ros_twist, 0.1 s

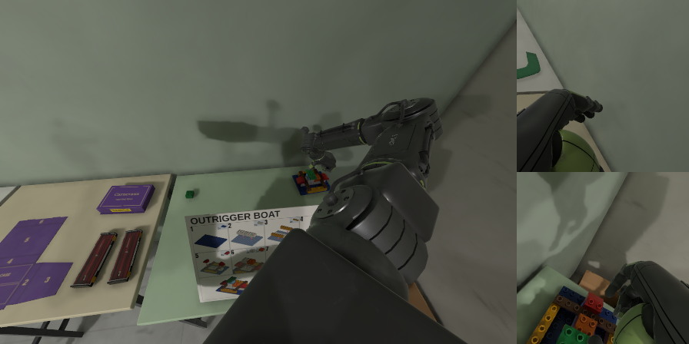R 240 -698 103, 14 -10 -98, -62 -79 0, 32, tips 16 15 110, 15 82 115, 6 43 74, -10 40 66, -21 39 60. L 576 162 556, 40 -84 -37, -89 -45 4, 96, tips 15 12 123, 21 -106 124, 4 -106 125, -13 -107 122, -28 -104 102. Base. Head -50 46. Camera 75 -64 690, 45 -53 -72, -76 -64 0

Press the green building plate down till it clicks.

right_twist: {linear: {x: -0.140, y: -0.081, z: 0.087}, angular: {x: 0.00, y: 0.00, z: 0.00}}
right_gripper: {position: 0.045}
right_thumb: {thumb_x: -0.001, thumb_y: -0.016, thumb_z: 0.012}
right_index: {index_x: -0.001, index_y: 0.018, index_z: 0.007}
right_middle: {middle_x: 0.000, middle_y: 0.000, middle_z: 0.000}
right_ring: {ring_x: 0.000, ring_y: 0.000, ring_z: 0.000}
right_little: {little_x: 0.000, little_y: 0.000, little_z: 0.000}
left_twist: {linear: {x: 0.000, y: 0.000, z: 0.000}, angular: {x: 0.00, y: 0.00, z: 0.00}}
left_gripper: {position: 0.096}
left_thumb: {thumb_x: 0.000, thumb_y: 0.000, thumb_z: 0.000}
left_index: {index_x: 0.000, index_y: 0.000, index_z: 0.000}
left_middle: {middle_x: 0.000, middle_y: 0.000, middle_z: 0.000}
left_ring: {ring_x: 0.000, ring_y: 0.000, ring_z: 0.000}
left_little: {little_x: 0.000, little_y: 0.000, little_z: 0.000}
cmd_vel: {linear: {x: 0.000, y: 0.000}, angular: {z: 0.00}}
head: {pan: 0.00, tilt: 0.00}
